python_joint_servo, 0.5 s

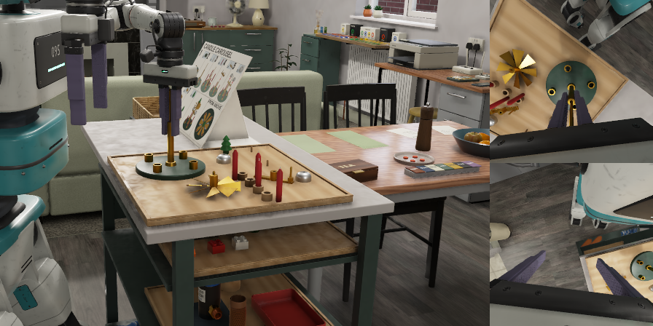R joints -34 134 75 130 -44 88 -102, 260 -160 1123, 0 0 -100, 0 100 0, 128. L joints 121 70 -114 131 -78 88 -54, 334 280 979, 0 0 -100, -92 39 0, 17. Torso joints 364. Camera 568 -1217 1357, -3 96 -29, 100 4 3
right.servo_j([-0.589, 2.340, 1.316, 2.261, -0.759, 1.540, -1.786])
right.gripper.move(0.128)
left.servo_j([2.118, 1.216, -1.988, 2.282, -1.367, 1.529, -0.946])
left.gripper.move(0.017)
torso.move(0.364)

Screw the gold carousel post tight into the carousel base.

right.servo_j([-0.588, 2.340, 1.316, 2.260, -0.758, 1.540, -1.786])
left.servo_j([2.087, 1.225, -1.952, 2.281, -1.371, 1.543, -1.920])
left.gripper.move(0.000)
